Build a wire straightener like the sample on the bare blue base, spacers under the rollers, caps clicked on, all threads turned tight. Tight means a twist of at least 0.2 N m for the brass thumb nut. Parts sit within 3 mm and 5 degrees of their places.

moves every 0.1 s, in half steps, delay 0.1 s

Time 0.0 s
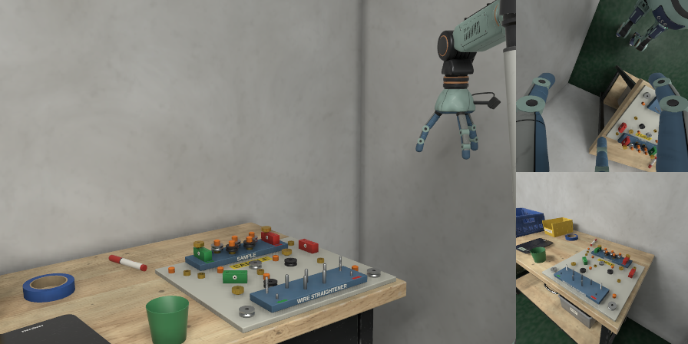C511 R621552598500600501415500447142t500418647i571541647m429541647e633480513

hold
B501501500
B502505501
B504510502
B507516502
B510521503
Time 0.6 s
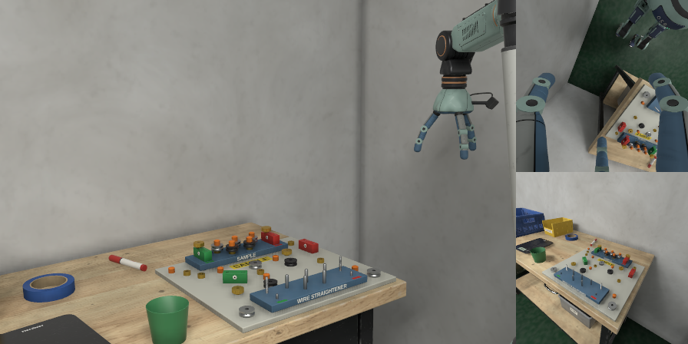C511 R619552598500600501415500447142t500418647i571541647m429541647e630480512

B511525504
B513528504
B514531505
B515534505
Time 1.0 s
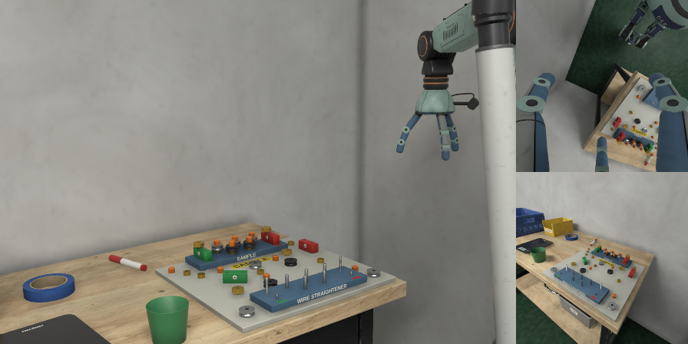C511 R606552596500600501416500446142t500418647i571541647m429541647e619480511

B516535505
B517536505
B517537506
B516537506
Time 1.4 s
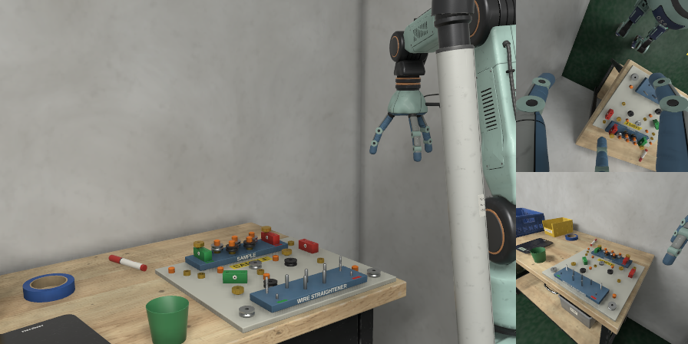C511 R588552593500600501417500445142t500418647i571541647m429541647e602480508

B515535506
B515533505
B514531504
B513528504
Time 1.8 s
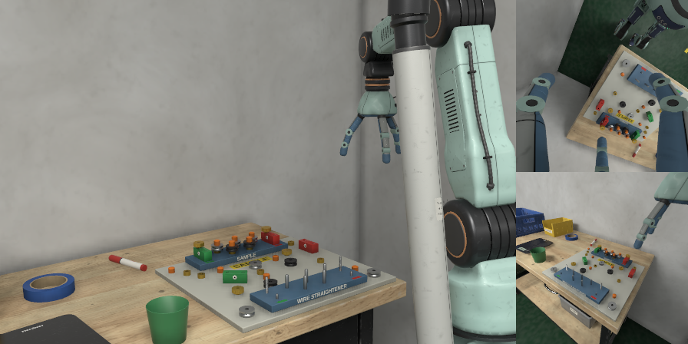C511 R569552590500600501418500443142t500418647i571541647m429541647e585480505

B511524504
B509520503
B507515502
B504510502
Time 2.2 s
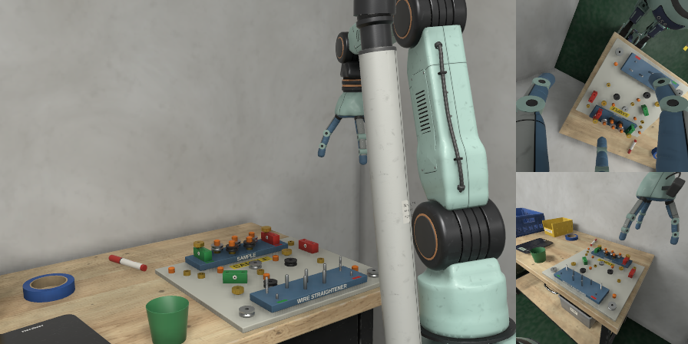C511 R556552588500600501418500443142t500418647i571541647m429541647e573480503

B502505501
hold
hold
hold
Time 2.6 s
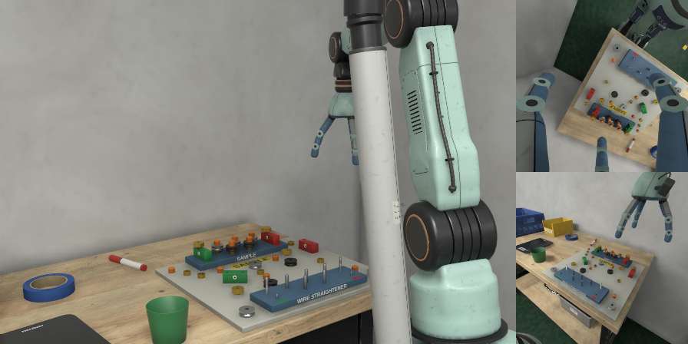C511 R553552587500600501418500442142t500418647i571541647m429541647e570480502

hold
hold
hold
hold
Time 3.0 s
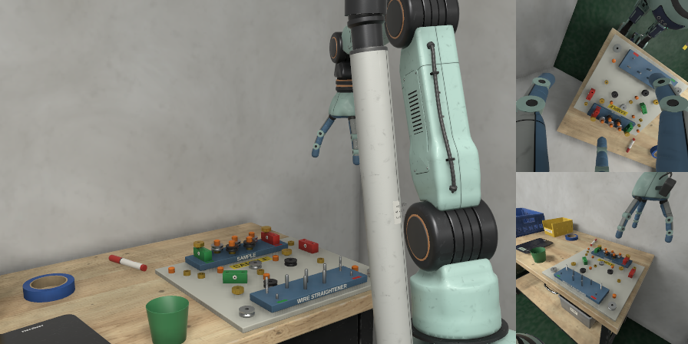C511 R553552587500600501418500442142t500418647i571541647m429541647e570480502

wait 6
Rt500501500i499500500m501500500
R496500501t500512500i490494500m510494500
R489500502
R477500502t500511499i491495499m509495499
R465500503498500500500t500507499i491495499m509495499
R458504506498498500500t500506500i490495500m510495500
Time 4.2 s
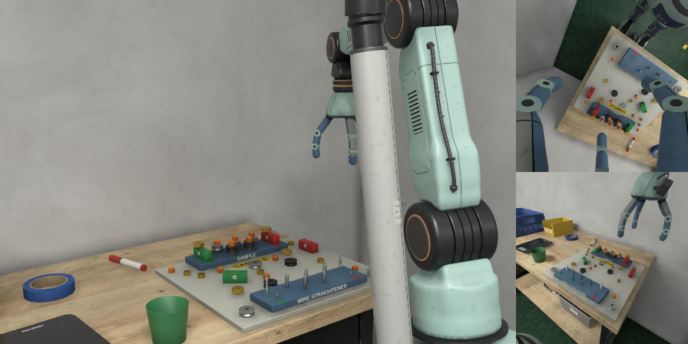C511 R551552587500600501418500442124t500430647i561535647m439535647e570480503

R456512505t500505500i490494500m510494500
R462530505t500506500i489494500m511494500
R473548503t500507500i490494500m510494500
R481560502t500508500i490494500m510494500
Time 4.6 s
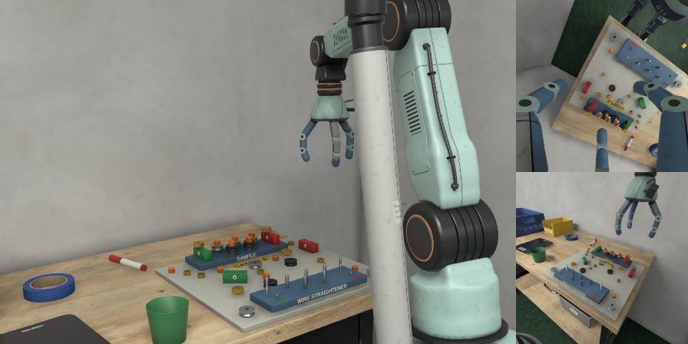C511 R542555588500600500419500442102t500437647i549529647m451529647e568481507

R485564501t500508500i490494497m510494497
R490566500t500508500i490494493m510494493
R492564500502498500500t500509500i490494490m510494490
R494562501t500509500i489494489m511494489
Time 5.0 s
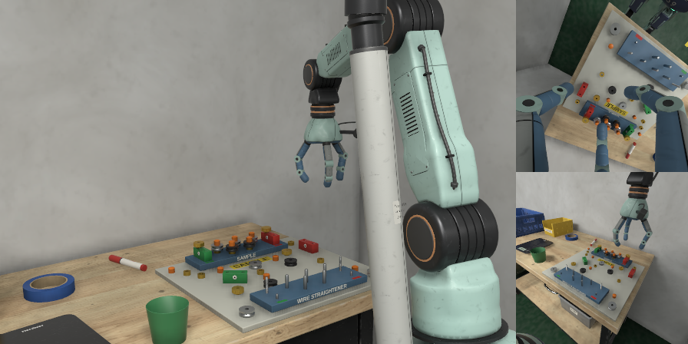C511 R538569589500600499419500442076t500447646i537521644m463521644e566482510

R496564499t500512494i490494492m510494492
R496564499t500512491i490494496m510494496
R496564499t500512488i492495498m508495498
R496564499t500512491
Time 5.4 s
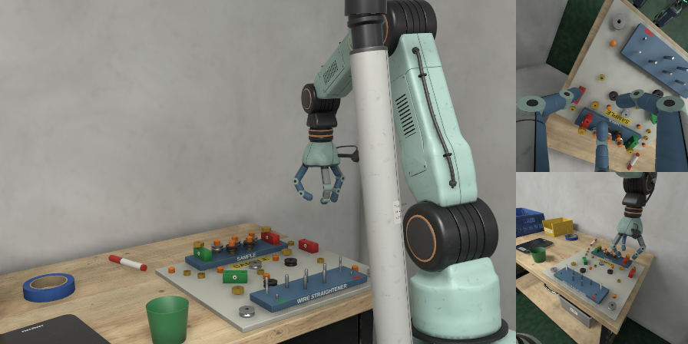C511 R537583589500600500419500441048t500461642i524514633m476514633e564484515

R498564500500498500500t500509495
R500566500t500507498
R500562502t500505499
R498556500t500505499
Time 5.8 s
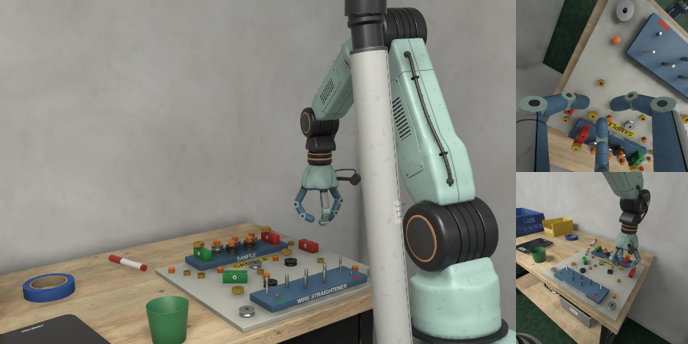C511 R537597589500600500420500440032t500473633i519511632m481511632e561487521

R498548500
R500540498t500504499i497498499m503498499
R500530500t500499500i499500500m501500500
R500522500500498500500t500502499i497498498m503498498
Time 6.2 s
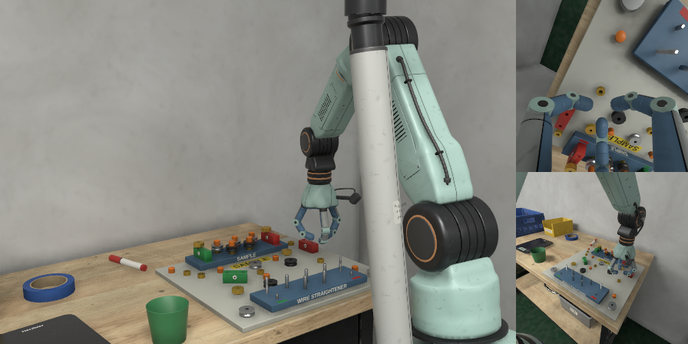C511 R536608589500600500420500440028t500478632i519511632m481511632e559490526

R500514500t500500501i501501501m499501501
R500508500
R500504500
R500502500
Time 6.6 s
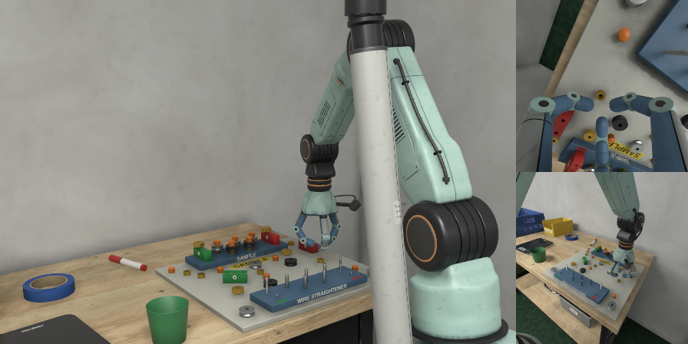C511 R536612589500600500420500440026t500479632i518510632m482510632e558492528

hold
hold
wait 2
R500512500
R502522502
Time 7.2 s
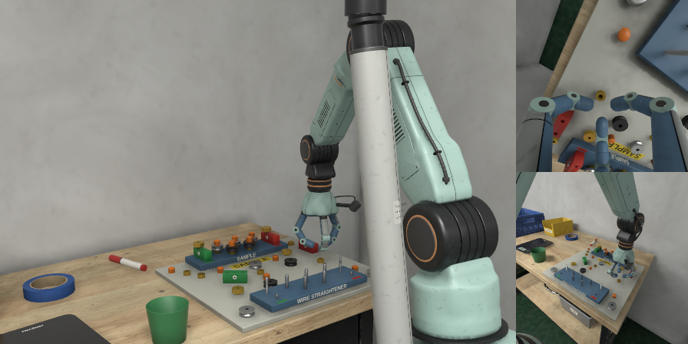C511 R536612589500600500420500440027t500479633i519511633m481511633e558492528

R501524504
R502520502
R500520500
R500518500
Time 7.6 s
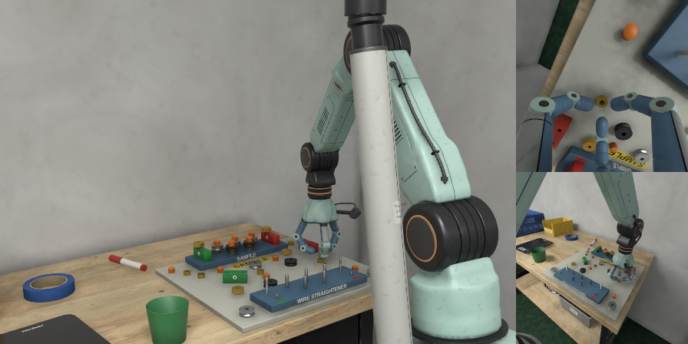C511 R537617589500600500420500440027t500479633i519511633m481511633e557494531

R500514500
R500512500
R500508500
R500506500
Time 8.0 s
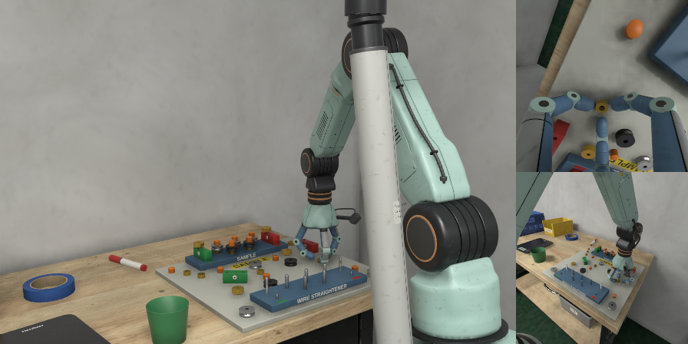C511 R537620589500600500420500440027t500479633i519511633m481511633e557495533

hold
Rt500505500i495497500m505497500
hold
Rt500505500
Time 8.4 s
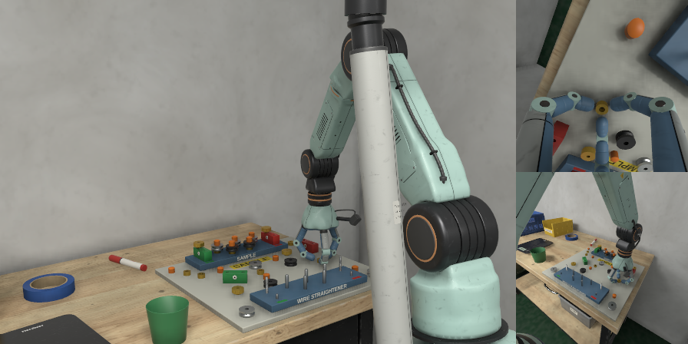C511 R537621589500600500420500440023t500481633i517510633m483510633e556495533

Rt500504500i495497500m505497500
Rt500504500i495497500m505497500
Rt500499500i499499500
Rt500501498i496498497m503498497
Rt500506495i490494492m509495492
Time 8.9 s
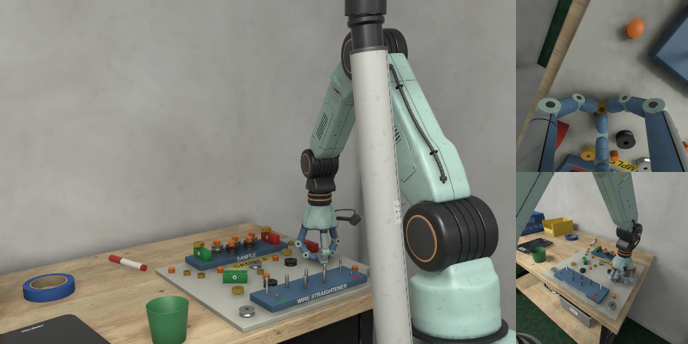C511 R537621589500600500420500440014t500484633i513507634m488507634e556495533

Rt500511492i486492488m513493488
Rt500508496i490495493m509495494
Rt500508496i490494493m509495494
Rt500508495i489494492m510494493
hold
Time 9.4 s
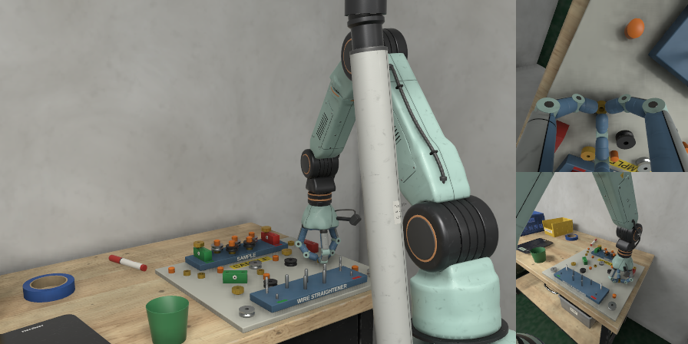C511 R537621589500600500420500440012t500485632i512507632m489506632e556495533

hold
R500488500500496502500
R498470498500490502500
R491444482500486500500
R482428460500484500500
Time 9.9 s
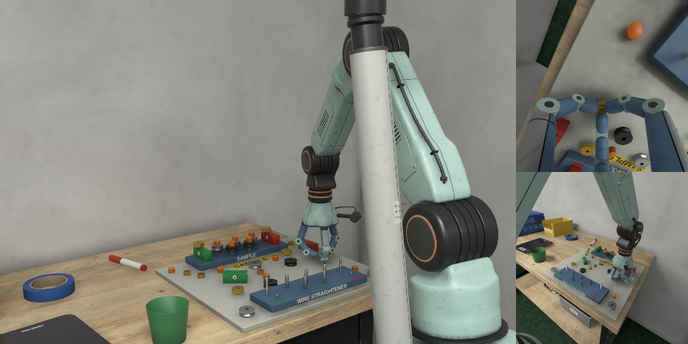C511 R537618589499600500423499437012t500485632i512507632m489506632e557494531

R469436432500482500500
R462458415500480500500t500509494i488492490m511493491
R457476408500480500500t500510493i487491489m513492489
R456488403498482500500t500511492i485490487m514491488
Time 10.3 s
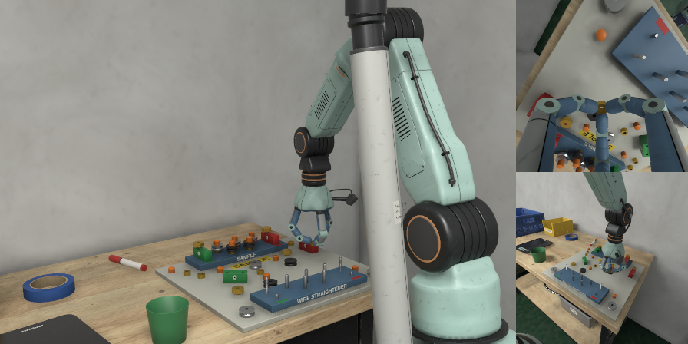C511 R531605576500600501432500427012t500485632i512507632m489506632e560486517

R455496401498482500500
R455500401498482502500
R456504405498482502500
R461506412498482502500
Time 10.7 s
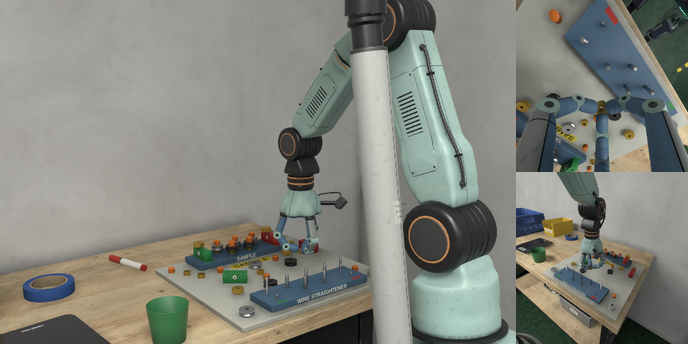C511 R521603555500600500442500418012t500485632i512507632m489506632e562482506

R469506432500484500500
R477508452500488500500
R487508473498494502500
R494508489
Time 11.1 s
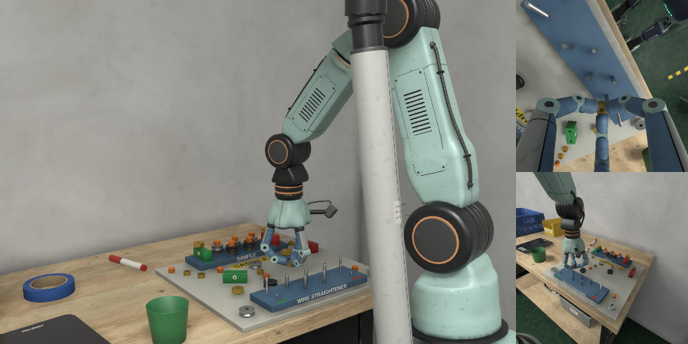C511 R514605540500600501452501412012t500485632i512507632m489506632e562481501

hold
R498502498
hold
R500500500
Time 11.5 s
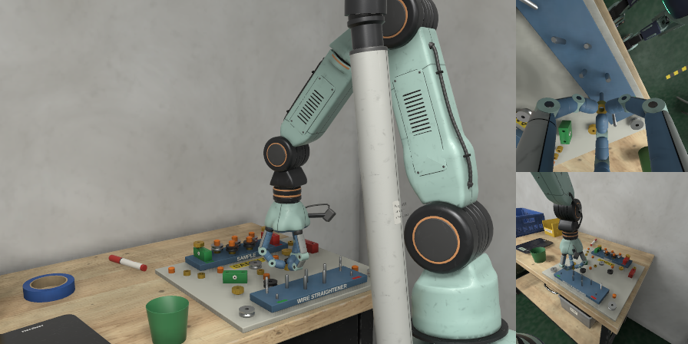C511 R513606538499600500453500412012t500485632i512507632m489506632e562481502

hold
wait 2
R500502500
R498504502
R498504502
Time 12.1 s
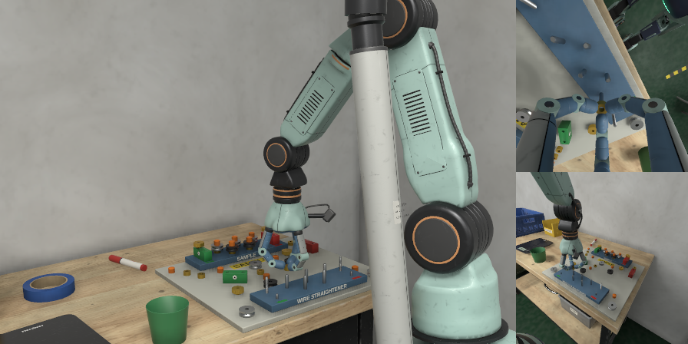C511 R513606538499600500453499412012t500485632i512507632m489506632e562481502

R496504501
R498506500
R498508500
R500508500
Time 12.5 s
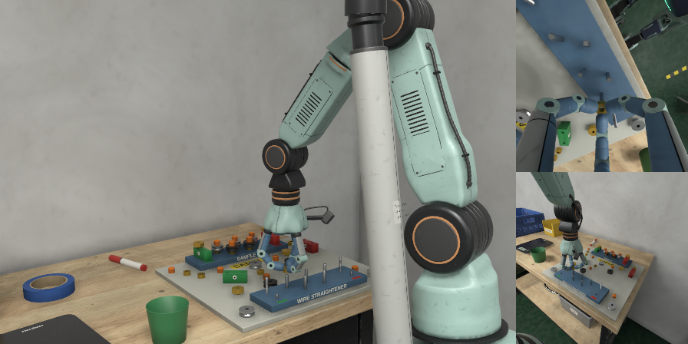C511 R513607538499600500453499412012t500485632i512507632m489506632e560481503

R500510500
R500510500
R500510500
R500510500
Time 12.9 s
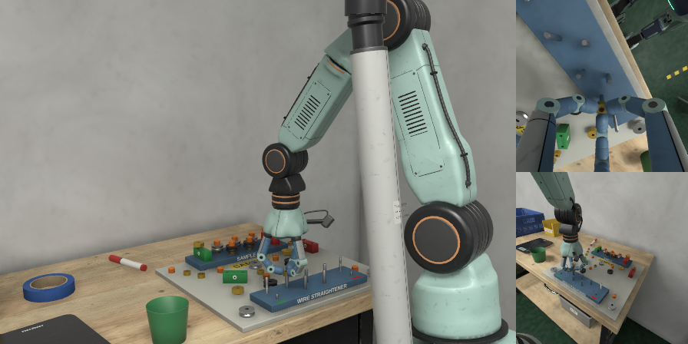C511 R513609538499600500453499412012t500485632i512507632m489506632e559482504

R500510500
R500508500t500508495i490492492m509493493
R500508500
R500510500
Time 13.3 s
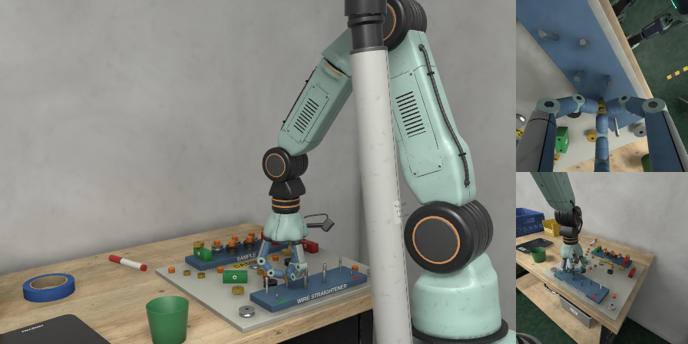C511 R513611538499600500453499412012t500485632i512507632m489506632e558482505

R500510500
R500510500
R500510500
R500510500
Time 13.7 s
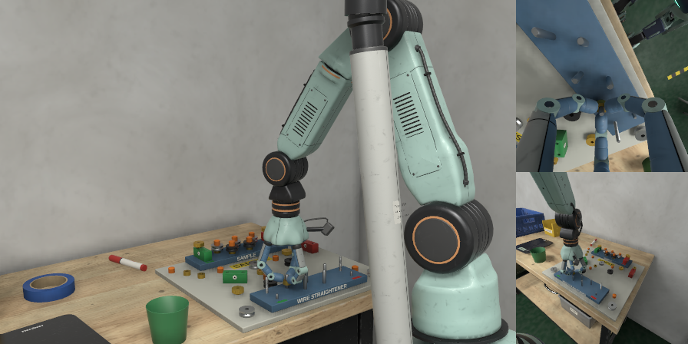C511 R512614538499600500453499412012t500485632i513505632m488505632e556483506

R500510500
R500510500
R500510500
hold
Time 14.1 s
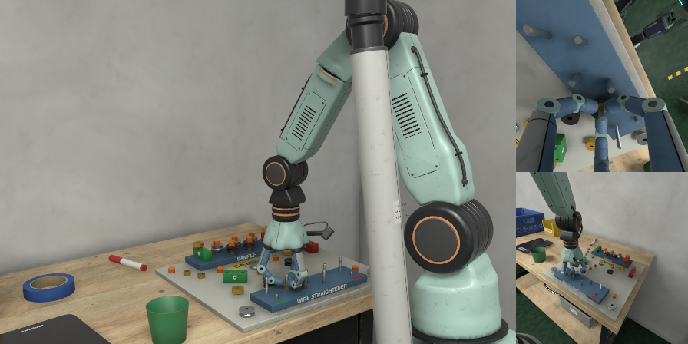C511 R512616538499600500453499412012t500485632i513506632m488506632e555484507

R500500500t500509494i487493490m512493491
hold
hold
hold
hold
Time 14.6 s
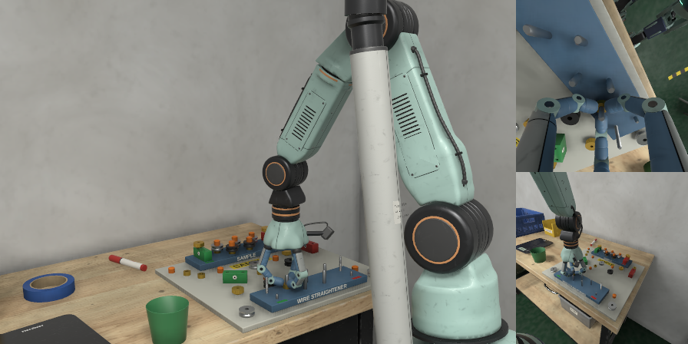C511 R512616538499600500453499412012t500485632i513506632m488505632e555484507

hold
R502500500t500506496i491495494m508495494
Rt500502499i498499499m502499499
Rt500498500i501501500m499501500
Rt500496500i503502500m497502500
Rt500494500i505503500m496503500
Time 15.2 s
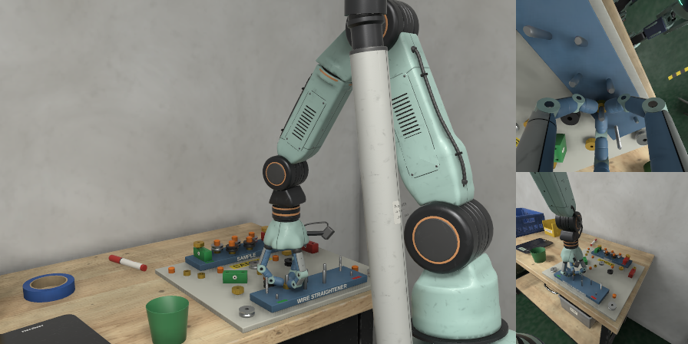C511 R513616538499600500453499412013t500485632i513506632m488506632e555484507

Rt500497500m495503500
Ri503502500
Rm498502500
Ri500501500
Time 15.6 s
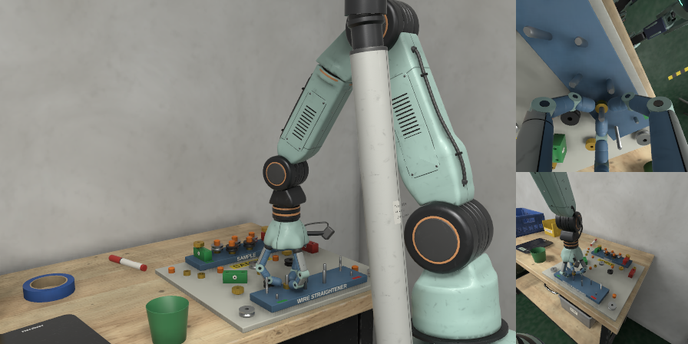C511 R513616538499600500453499412023t500481632i517509632m483509632e555484507

R500496500i500501500
R500488502
R499476504500500498500
R496464511500502498500t500498500i501501500m499501500
R486458530500510500500
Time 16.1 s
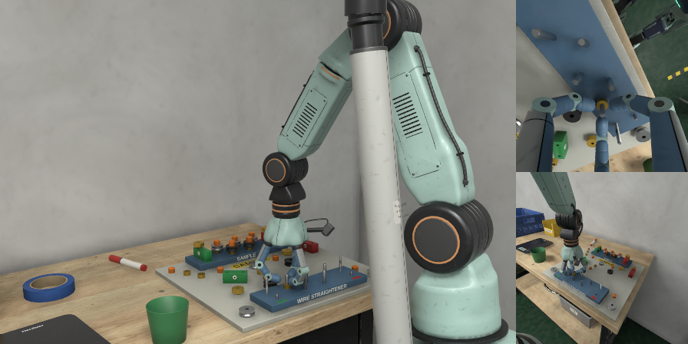C511 R513613539500600500453500412023t500481632i517510632m483510632e556483506

R478460551500518500500i501501500
R472472566500528500500
R469486571500534500500
R467498573500536500500
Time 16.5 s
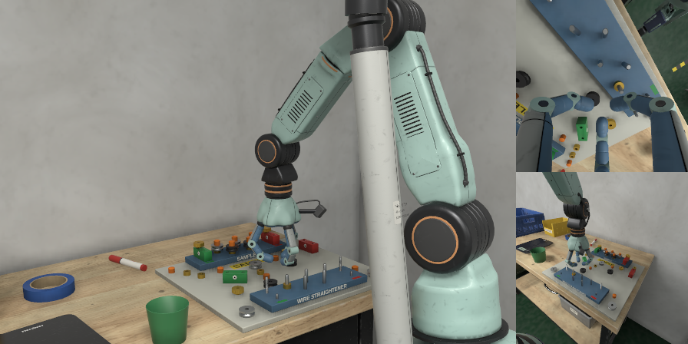C511 R508605548500600500442500419026t500479632i518510633m482511632e557483507

R467506573502536500500
R469518571502536500500
R475528562500536500500
R481536543500534500500
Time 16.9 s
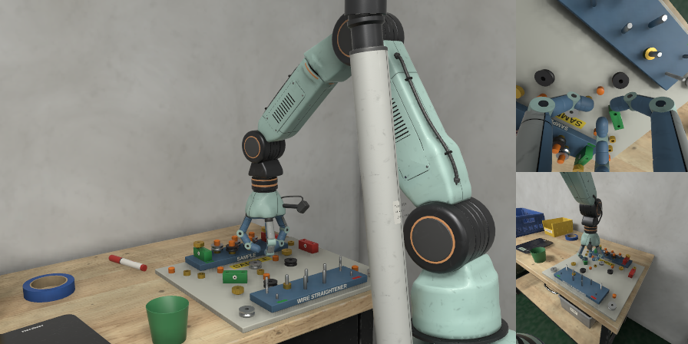C511 R501606564500600500422500438026t500479632i518511633m482511632e549489516

R488538528502534500500
R495530513502528500500
R499522504502520500500
R500514502
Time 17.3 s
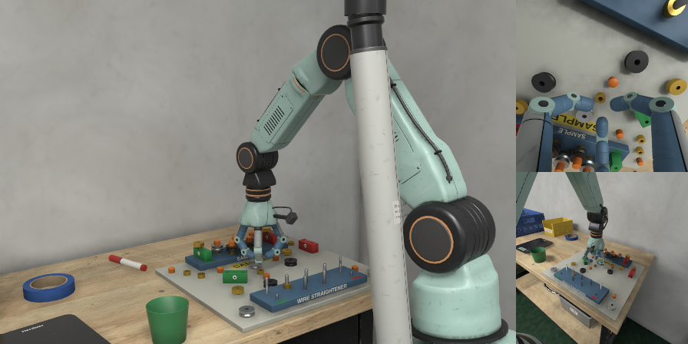C511 R499613571500600499409500458026t500479632i518511633m482511632e544495523

R500508500
R500502500500500500500
hold
hold
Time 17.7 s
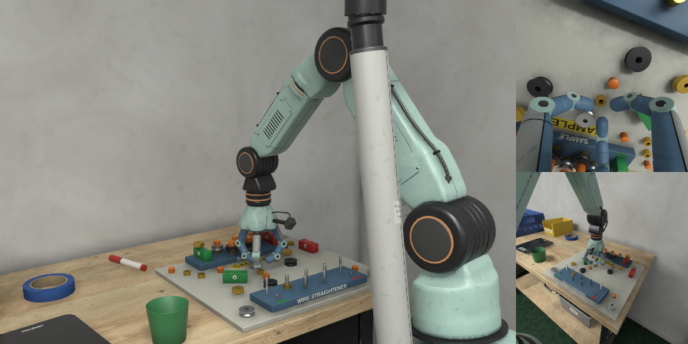C511 R499615571500600500407500462026t500479632i518511633m482511632e543495524

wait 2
R500508502
R500516502
R500520502
R500516502
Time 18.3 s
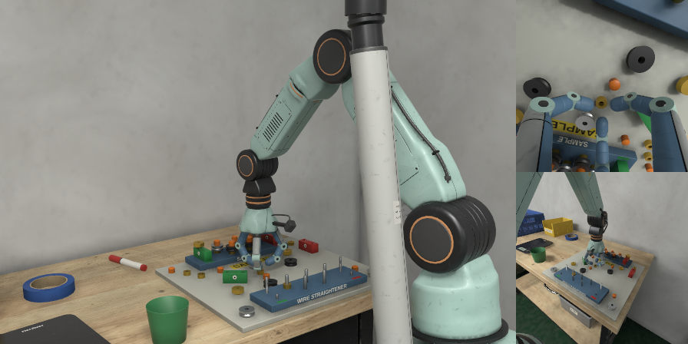C511 R498618572500600500407500462026t500479632i518511633m482511632e542496525

R500512502
R500510500
R500508500
R498506500
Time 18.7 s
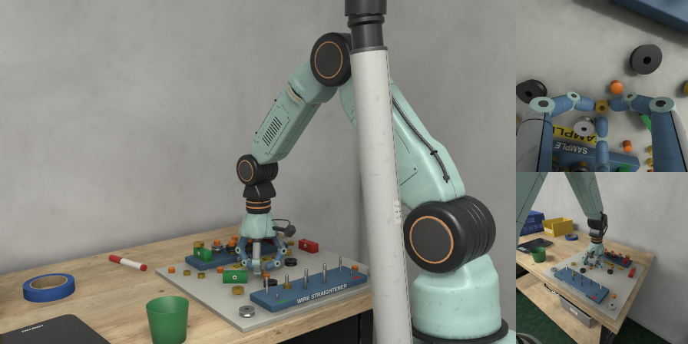C511 R498620572500600500407500462026t500479632i518511633m482511632e541497526

hold
hold
Rt500505500i496498500m504497500
hold
Rt500505500i496498500
